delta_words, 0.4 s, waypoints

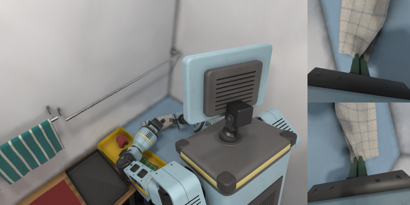R 176 1075 898, -30 82 49, -32 -56 76, 2. L -19 1074 826, -24 85 47, 32 53 -79, 2. Base. Camera 1099, 2 70 72, 100 -2 0

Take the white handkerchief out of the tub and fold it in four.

R right 1 down 5 near 1 open 1 L down 4 near 1 tipaway 0 open 1 B500500500
